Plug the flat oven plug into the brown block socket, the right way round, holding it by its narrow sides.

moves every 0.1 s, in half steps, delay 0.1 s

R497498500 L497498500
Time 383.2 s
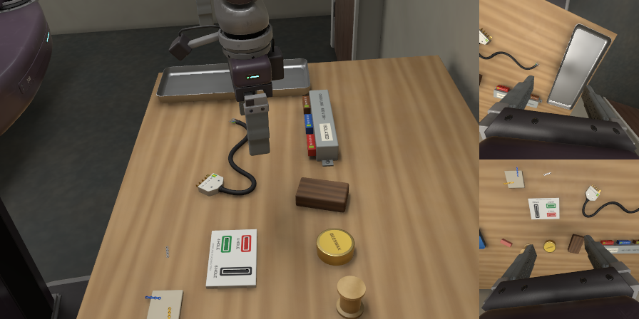C538 R493610399501600500487500599094e438509401 L469609509500600500487500599094e420502503

R497504500 L497504500
R497518500e503520500 L497518500e503520500
R497534500e503538500 L500534500e503538500
R497546500e502548501 L500546500e503548500
R499546502e503548500 L497546500e503546500
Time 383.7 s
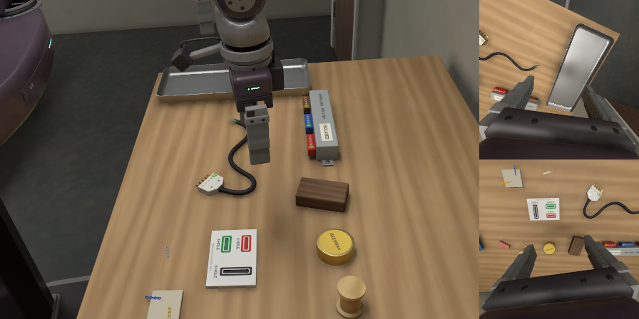C538 R493615399500600500487500599094e439513401 L469614509500600500487500599094e421506503

R497538500e500542500 L497538500e500542500
R497522500e497532500 L497522500e496532499
hold
hold
hold
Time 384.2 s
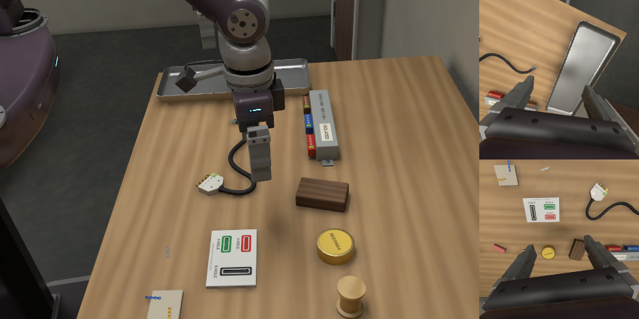C538 R493622399500600500487500599094e438522401 L469621509500600500487500599094e420514503

hold
hold
R492508511503508502476 L493500510
R481518525505518506500 L483500522
R464532548509532514500 L468498541
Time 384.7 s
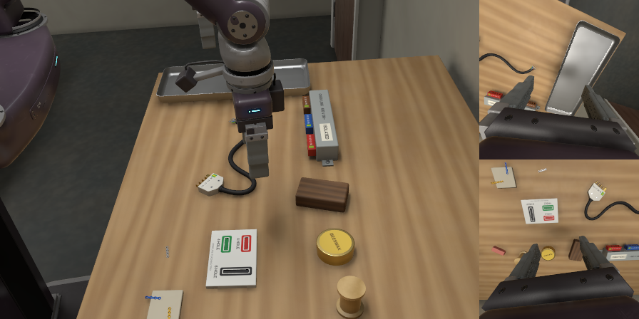C538 R492623401499600501491499600070e438522401 L468621510500600500487500599094e420514503

R451544568511546521500 L458498556
R443552578512552527500 L454500563
R442554579511554528500 L455500562500500500500
R443558578510552530500 L462498554
R448560571507548530500 L468498541
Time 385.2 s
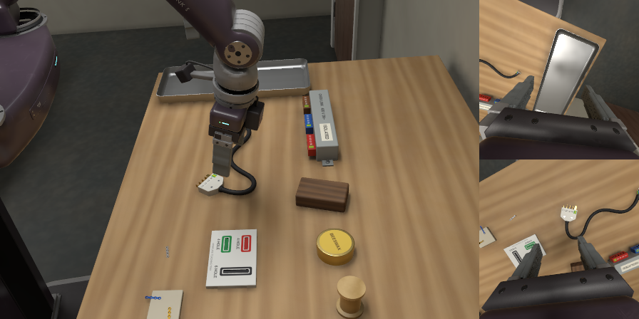C538 R479636418481597514534493594070e443528406 L458621524501600499487501599094e414511510

R458558558505540526500 L478498529
R467554543503530520500 L487500517
R478548529503520512500 L492500507
R489540514
R495530504502504501500
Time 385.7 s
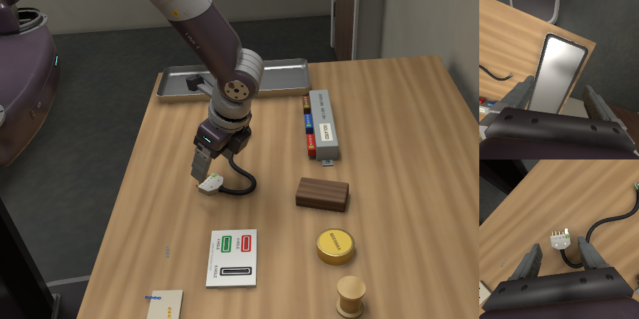C538 R471650431468592523559500581070e449540411 L454621530500600500487500599094e412511513

R497518500
R498508499
hold
hold
hold
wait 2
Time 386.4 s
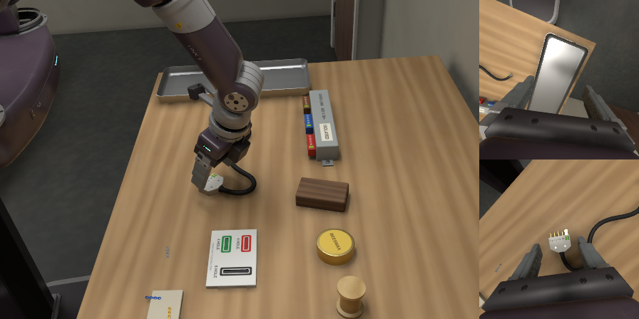C538 R470654431468592524560500580070e451544412 L454621530500600500487500599094e412511513

hold
R497496500 L496496499
hold
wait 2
R496512499
R494526501
